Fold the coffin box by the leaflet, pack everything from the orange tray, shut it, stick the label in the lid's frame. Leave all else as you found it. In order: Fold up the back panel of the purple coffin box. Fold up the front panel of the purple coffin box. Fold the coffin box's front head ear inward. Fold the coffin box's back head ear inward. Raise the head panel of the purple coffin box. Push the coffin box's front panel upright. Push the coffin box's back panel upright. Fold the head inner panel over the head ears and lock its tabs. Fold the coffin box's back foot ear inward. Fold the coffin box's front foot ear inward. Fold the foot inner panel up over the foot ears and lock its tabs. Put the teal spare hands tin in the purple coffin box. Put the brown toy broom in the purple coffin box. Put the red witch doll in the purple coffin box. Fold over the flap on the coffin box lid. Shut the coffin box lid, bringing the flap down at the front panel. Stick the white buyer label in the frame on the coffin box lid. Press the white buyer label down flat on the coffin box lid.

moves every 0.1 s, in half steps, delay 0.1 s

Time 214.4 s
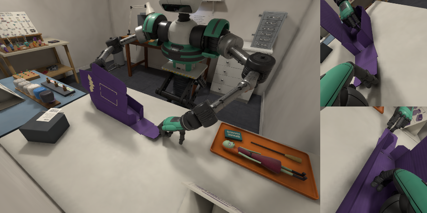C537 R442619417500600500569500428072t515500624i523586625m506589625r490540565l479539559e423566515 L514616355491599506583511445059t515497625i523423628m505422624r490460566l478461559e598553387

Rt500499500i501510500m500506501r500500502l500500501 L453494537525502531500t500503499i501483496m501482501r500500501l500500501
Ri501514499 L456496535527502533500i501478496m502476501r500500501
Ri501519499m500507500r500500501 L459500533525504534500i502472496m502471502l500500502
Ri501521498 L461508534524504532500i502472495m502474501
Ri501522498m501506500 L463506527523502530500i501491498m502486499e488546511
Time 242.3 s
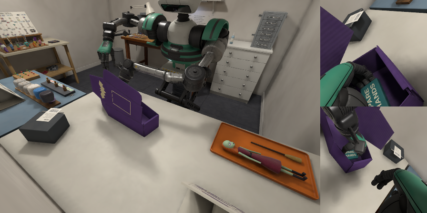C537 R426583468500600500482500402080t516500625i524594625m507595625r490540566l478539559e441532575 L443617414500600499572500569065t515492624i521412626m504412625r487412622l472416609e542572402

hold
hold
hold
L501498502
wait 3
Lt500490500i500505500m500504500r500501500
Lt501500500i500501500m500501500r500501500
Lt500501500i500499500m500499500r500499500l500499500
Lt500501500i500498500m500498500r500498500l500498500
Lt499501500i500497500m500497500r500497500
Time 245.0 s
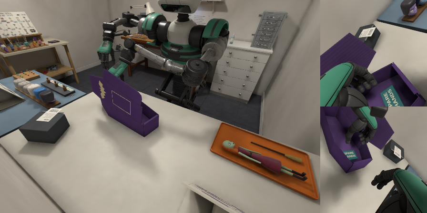C537 R426583468500600500482500402080t516500625i524594625m507595625r490540566l478539559e441532575 L449590418499600499572501569047t515485625i521423626m504423625r487422622l473422609e542563397

L588470467502498499500t500490499i500507499m500502500
L589490442t500498500i501500500e587502460
L586502428t500493499i500503499m500503499e599502462
L586502428t500502500i500497500m500501500e603500468
L586502428500498497500e605500477
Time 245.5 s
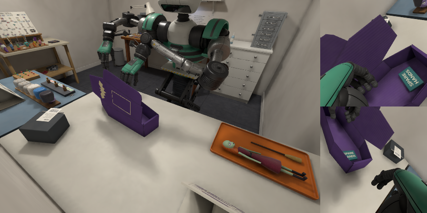C537 R426583468500600500482500402080t516500625i524594625m507595625r490540566l478539559e441532575 L471586405499600500572501570037t515479624i521427625m504426625r487424622l473422609e563563388

L586502428m500499501e608496484
L587502426
L585502427500498500500
L585502427
L585502430500498500500
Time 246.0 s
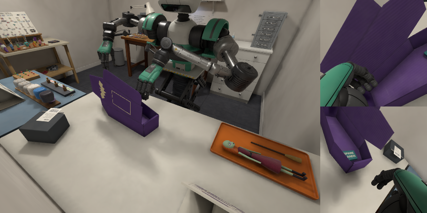C537 R426583468500600500482500402080t516500625i524594625m507595625r490540566l478539559e441532575 L494587385500600500571500571041t515481624i521425625m504424626r487424622l473422609e591561387

L586500428
L586500428499498498500
L586500428
L585502430502498499500e587458533
L589502432500496500500
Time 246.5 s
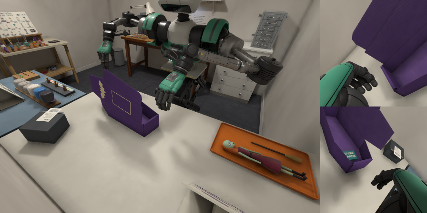C537 R426583468500600500482500402080t516500625i524594625m507595625r490540566l478539559e441532575 L514587369500600500570500572041t515481624i521425625m504424626r487424622l473422609e615554394

L592502436500496500500
L595504444500496500500
L599504449500496500500
L602506456500496500500
L604508462500496500500
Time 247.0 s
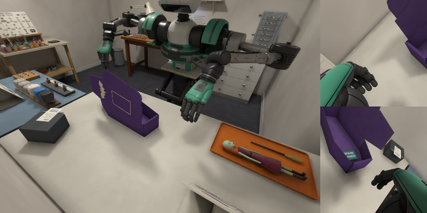C537 R426583468500600500482500402080t516500625i524594625m507595625r490540566l478539559e441532575 L538588356500600500567501574041t515481624i521425625m504424626r487424622l473422609e633541406

L606508468502494499500
L608508474502494499500
L608508477500494500500e535454564
L609510476500494500500
L608510474500494500500
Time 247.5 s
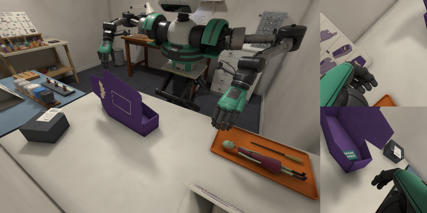C537 R426583468500600500482500402080t516500625i524594625m507595625r490540566l478539559e441532575 L568590348499600500563501577041t515481624i521425625m504425626r487424622l473422609e643529422

L608510474502494499500
L608510477502494499500
L608510477500492500500
L609508476499494498500
L608508474499494498500
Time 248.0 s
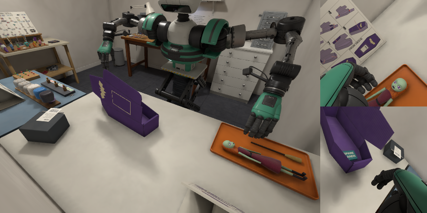C537 R426583468500600500482500402080t516500625i524594625m507595625r490540566l478539559e441532575 L592593343500600500559500581041t515481624i521425625m504425626r487424622l473422609e647524432

L608508474500494500500
L606510476500494500500
L609510476502494499500
L609510476500494497500
L608510474499494498500
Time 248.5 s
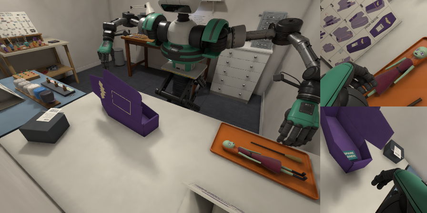C537 R426583468500600500482500402080t516500625i524594625m507595625r490540566l478539559e441532575 L622595336500600500554500584041t515481624i521425625m504425626r487424622l473422609e649527435

L600508478500494500500
L565504487500496500500
L525502494
L502500499
hold
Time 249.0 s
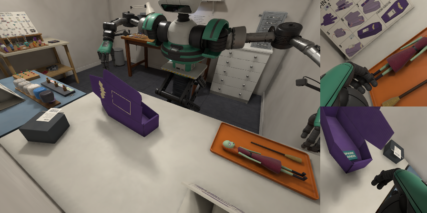C537 R426583468500600500482500402080t516500625i524594625m507595625r490540566l478539559e441532575 L633596334500600500553500585041t515481624i521425625m504425626r487424622l473422609e649530434

hold
L498534497
L496570495
L495594496
L498588497
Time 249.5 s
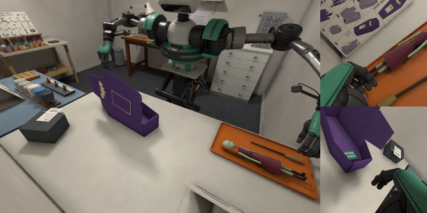C537 R426583468500600500482500402080t516500625i524594625m507595625r490540566l478539559e441532575 L633610333500600500552500585041t515481624i521425625m504425626r487424622l473422609e648533431

L500568500
L500542500
L501520502
hold
L500500500
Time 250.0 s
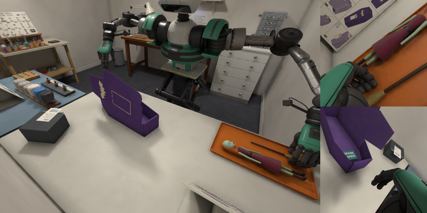C537 R426583468500600500482500402080t516500625i524594625m507595625r490540566l478539559e441532575 L633618333500600500552500585041t515481624i521425625m504425626r487424622l473422609e647536428

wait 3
Lt500498500i500502500m500503499r500503500l500502500
Lt500495500i500504500m500505500r500505500l500504500
Li500504500m500505500r500505500l500504500
Lt500496500i500504500m500505500r500505500l500504500
Lt500497500i500504500m500505500r500505500l500504500
Lt500497500i500504500m500505500r500505500l500505500
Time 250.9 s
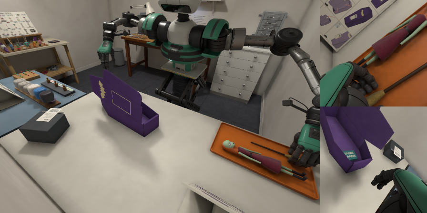C537 R426583468500600500482500402080t516500625i524594625m507595625r490540566l478539559e441532575 L633618333500600500552500585031t515476624i521430625m504431625r487431622l473427609e647536428

Lt500497500i500504500m500505500r500506500l500505500
Lt500497500i500504500m500505500r500506500l500505500
Lt500496500i500504500m500505500r500506500l500505500
Li500504500m500505500r500506500l500505500
Lt499496500i500504500m500505500r500506500l500505500
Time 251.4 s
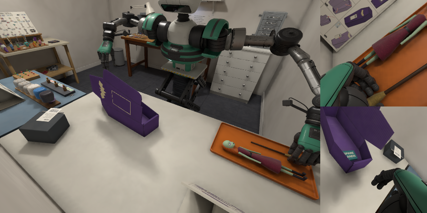C537 R426583468500600500482500402080t516500625i524594625m507595625r490540566l478539559e441532575 L633618333500600500552500585019t516472624i521436625m504439625r487439622l472435609e647536428

Lt499496500i500504500m500505500r500506500l500505500
Lt499501500i500504500m500500499r500506500l500506500
Li500504500m500499499r500501499l500506500
Li500505500l500506500
Lt500497500i501500500r500500499l500502500
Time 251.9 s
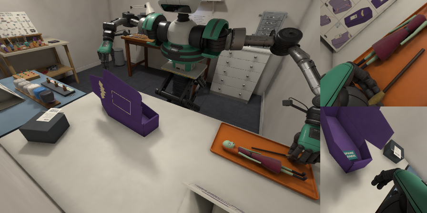C537 R426583468500600500482500402080t516500625i524594625m507595625r490540566l478539559e441532575 L632618333500600500552500585016t515472625i521441625m504441625r487446622l472443609e647536428

Lt501491498i500502499m500502500
Lt501485496i500504498m500503499
Lt501484495i499507497m501504499r501501500
Lt501486496i499508497r501502499
Li499509497m500504499r501503499
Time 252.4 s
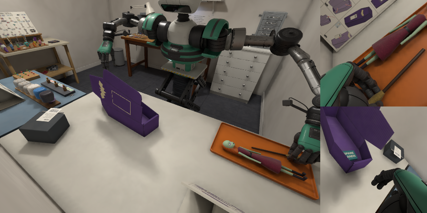C537 R426583468500600500482500402080t516500625i524594625m507595625r490540566l478539559e441532575 L633618333500600500552500585012t516468624i521441625m504441625r487445622l472444609e647536428

hold
Lr500502499
hold
L500488500
L500464500
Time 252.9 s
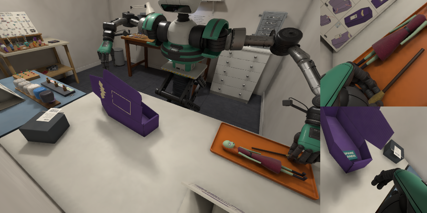C537 R426583468500600500482500402080t516500625i524594625m507595625r490540566l478539559e441532575 L632617333500600500552500585009t516467624i520443625m504443625r488446621l472444609e647535428

L498436501t499488497m501504499r500500501l500501500
L492412503t500496499i500501500m500501500r500499501
L472408509500502500500t500496499i500502500m500501500l500502500
L440424517t499504503i501500502m500502501r500503500
L413450524500504500500t499503503m500503501l501502500
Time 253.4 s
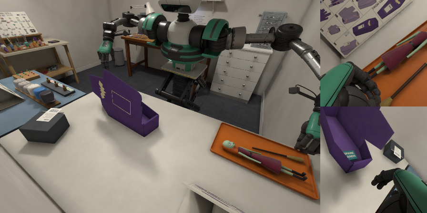C537 R426583468500600500482500402080t516500625i524594625m507595625r490540566l478539559e441532575 L627598334500600499553500585000t516459622i520447625m504446624r488447621l472446609e649529434

L400468530500506500500t499501502i501503501m500503501e501480514
L395478530501506502500t500497500i500503500
L422486523501504502500
L461494511t501492497i499505498m500502499
Lt502487495i499508497m500504498
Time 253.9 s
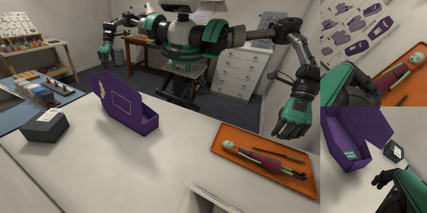C537 R426583468500600500482500402080t516500625i524594625m507595625r490540566l478539559e441532575 L607593340500600500556500583000t515460624i521448626m504449625r488449621l473447609e648525436

Lt501489496i499507497
L500500500500500500500t501495499i500504499m500501500
Lt501501501i500496501m501502499
Lt500517503i500483503m502509486r501507493l501503498
Lt500529504i497459502m502512467r503516474l507513487
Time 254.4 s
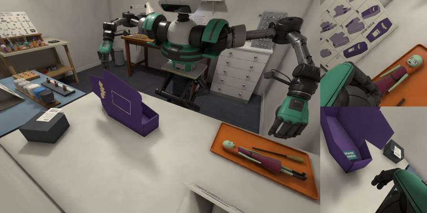C537 R426583468500600500482500402080t516500625i524594625m507595625r490540566l478539559e441532575 L607593340500600500556500583000t515461625i521444627m504453622r488451620l473448609e648525436

Lt498545500i497457499m502506458r503514455l509518467
Lt501536498i496464495m501498468r501502455l506510458
Lt501527495i496481495m500496484r499494473l500501467
Lr499495490
Lm500498497r500499497l499497493
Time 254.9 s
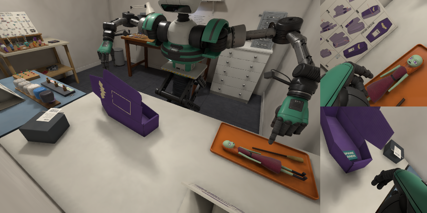C537 R426583468500600500482500402080t516500625i524594625m507595625r490540566l478539559e441532575 L607593340500600500556500583068t515510624i516395624m506458577r490460568l480462563e648525436

Lm500498497
Lr500500499
hold
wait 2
L506504498500498500500t500490502i500510502
L513510498500496500500t500485501i500516500
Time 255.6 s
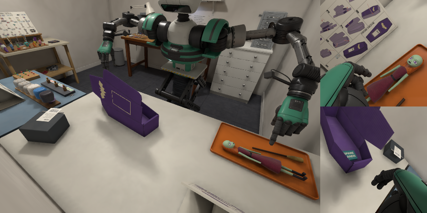C537 R426583468500600500482500402080t516500625i524594625m507595625r490540566l478539559e441532575 L607594340500600500555500583064t515507624i515400625m506456574r490460566l479461560e648525436

L516516495500494500500t500484498i500517496
L516516495500494500500t500488493i500513490
L516514495500494500500t500489487i501512484
L516514495500494500500t501490485i501510487
L515514496500494500500t501489489i501510493
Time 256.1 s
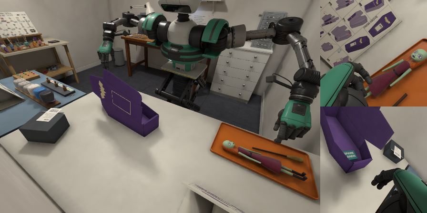C537 R426583468500600500482500402080t516500625i524594625m507595625r490540566l478539559e441532575 L611598339500600500551500586031t516486610i516424608m506456574r490460566l479461560e648525435

L515514496500494500500t501488494i501510498
L516514495500494500500t501490498i501510500
L516516495500494500500t501490499i501505500
L516514495500494500500t500498499i500501499
L515514496500492500500t500497498i501507497m500500498r500499498l500500498
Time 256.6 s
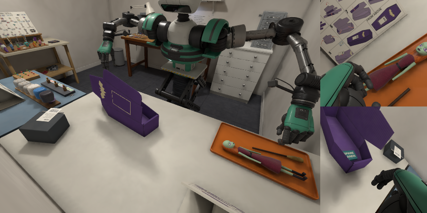C537 R426583468500600500482500402080t516500625i524594625m507595625r490540566l478539559e441532575 L615601338500600500547500588013t517473606i518433608m506456574r490460566l479461560e648526435

L515514496500492500500t500504500i500502500m499500500r500499500l500500499
L516516495500494500500t501498501m500500501r500500501
L516514495499494498500t501495499i501503499m500500499r500501500
L515514494499494498500t501487496i502511495m500500497r500500497l500500498
L515514496500494500500t500499500i500499500m500500501r499500500l500500501
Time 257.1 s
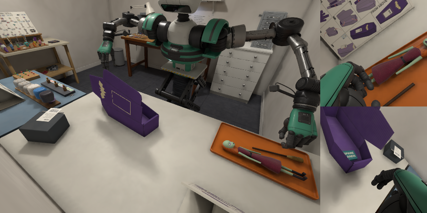C537 R426583468500600500482500402080t516500625i524594625m507595625r490540566l478539559e441532575 L619605336500600500541500591002t518466604i519442604m506457572r490460564l479461558e648526434

L514514495500494500500i499495502m500500502r500500501
L516514495500494500500
L516516495500494500500
L516514495500494500500
L515514496500494500500
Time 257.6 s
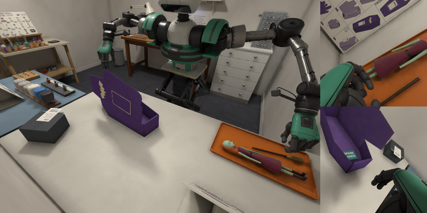C537 R426583468500600500482500402080t516500625i524594625m507595625r490540566l478539559e441532575 L623609335500600500536500593010t518471606i518435607m506456574r490460566l478461560e647527432

L515514496500494500500
L515514496500494500500
hold
hold
L500500500
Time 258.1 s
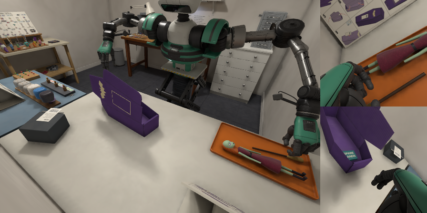C537 R426583468500600500482500402080t516500625i524594625m507595625r490540566l478539559e441532575 L625611335500600500533500594010t518471606i518435607m506456574r490460566l478461560e647527431

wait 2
L500532500
L500562500
L498566501
L500540500
L500516500
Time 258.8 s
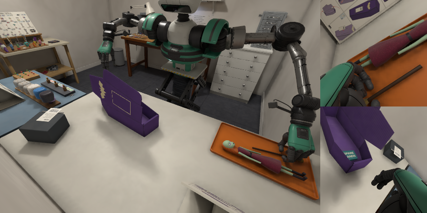C537 R426583467500600500482500402080t516500625i524594625m507595625r490540566l478539559e441532575 L625623335500600500534500594010t518471606i518435607m506456574r490460566l479461560e646531428

L501504502
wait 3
Li499500501
Lt500497500i500502501
Lt500495500i500504501
Li501505500
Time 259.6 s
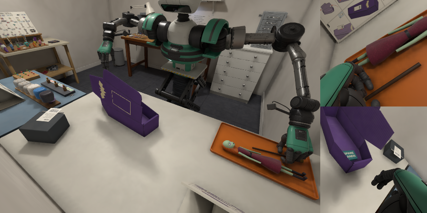C537 R426583468500600500482500402080t516500625i524594625m507595625r490540566l478539559e441532575 L625622335500600500533500594009t518470606i518436608m506456574r490460566l479461560e646531427

Li501505500
Lt500498500i501505500
Li500505500
Lt500498500i500505500
Lt500498500i500505500
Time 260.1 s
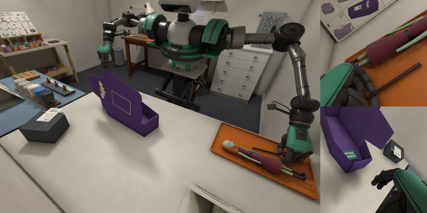C537 R426583468500600500482500402080t516500625i524594625m507595625r490540566l478539559e441532575 L625622335500600500533500594000t518465606i519444608m506457574r490460566l479461560e646531427

Lt500497500i501504500
Lt500500499i500501499
L500502500t500498498i500502498m500500497r500500498l500500498
Lt500497497i500503498r500500497l501500497
Lt501495498i501504499m500500497
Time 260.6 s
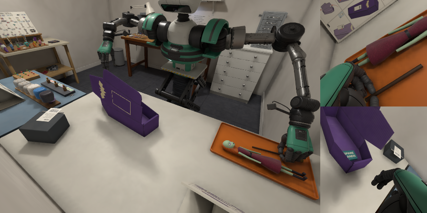C537 R426583468500600500482500402080t516500625i524594625m507595625r490540566l478539559e441532575 L625623335500600500533500594000t518464606i519446607m506456573r490460565l478461559e646531427

Lm500500497r500500497l501499497
Lm500500497r500500497
Lm500500497l500500498
Li500504498m500500497r500500497l500500498
Lm500500497l500500498
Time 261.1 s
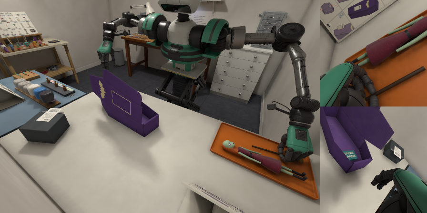C537 R426583468500600500482500402080t516500625i524594625m507595625r490540566l478539559e441532575 L625623335500600500533500594000t518464606i519446607m506456568r490460560l479460555e646531427

L500498500
L500490500m500500497r500499498l500499498
L500484500
L500482500
L500476500m500499498r499499499l500499499
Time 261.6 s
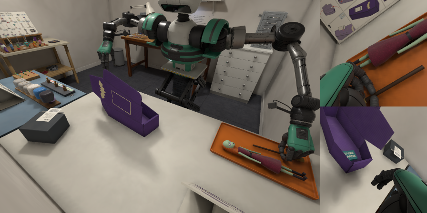C537 R426583468500600500482500402080t516500625i524594625m507595625r490540566l478539559e441532575 L625620335500600500533500594000t518464606i519447607m507456564r491459557l478459552e647530428

L500462500
L502446499
L502438499r500499499l500500499
L500450500
L498474501
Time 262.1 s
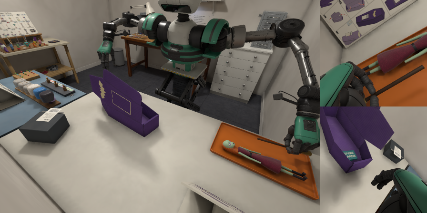C537 R426583468500600500482500402080t516500625i524594625m507595625r490540566l478539559e441532575 L625608335500600500534500594000t518464606i519447607m506455563r490458556l478458551e647526432

hold
hold
L502500499
L496496501
L466474508500504500500
